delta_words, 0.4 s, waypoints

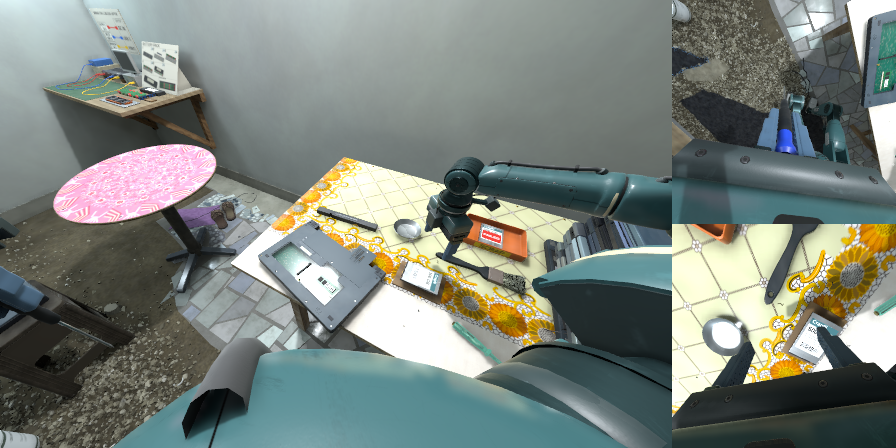R 272 463 400, 7 100 4, 19 3 -98, 88. L -361 239 117, 0 100 0, 94 0 34, 17. Base. Head -20 45. Camera 573, 0 71 71, 100 0 0

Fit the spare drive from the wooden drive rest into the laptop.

R left 53 up 2 near 26 tipnear 2 cw 10 tipleft 4 L right 0 close 17 B500500500
